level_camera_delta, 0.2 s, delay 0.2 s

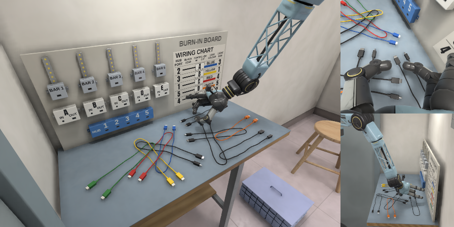R 106 449 716, -77 64 0, -12 -14 98, 25, tips 0 -26 158, 30 124 157, 0 23 160, -30 122 160. Camera 505, -2 51 86, 100 3 0

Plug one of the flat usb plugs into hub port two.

R502502508500502501501t500500500i500500500m500500500r500504496
